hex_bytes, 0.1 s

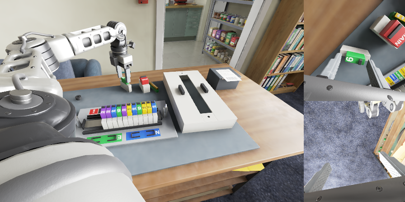R 430 112 -183, 0 100 0, -66 0 75, 110. L -137 334 576, 0 100 0, 70 0 -72, 58. Base. Head 49 40. Camera 412, 0 64 77, 100 0 0

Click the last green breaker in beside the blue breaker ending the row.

800800800800800800000800801845800800800795800800800800800
